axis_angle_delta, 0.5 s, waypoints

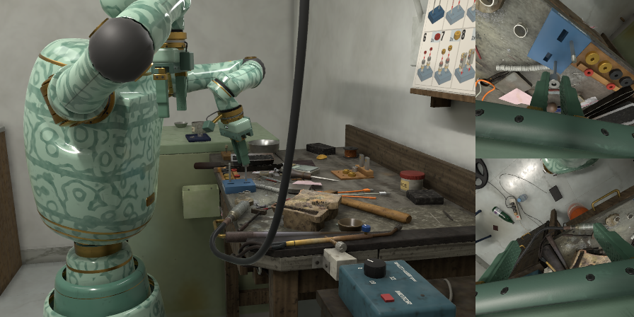R 295 -187 270, 0 0 -100, 0 100 0, 110. L 383 149 86, 20 16 -97, -62 78 1, 17. Base. Camera 598 -1123 376, -17 96 -22, 98 17 -2

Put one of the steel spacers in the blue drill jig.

left position: 0.0 0.0 -2.1; rotation: 0.17 0.99 0.01 0.5; gripper: 0.9
base: 0.0 0.0 0.0
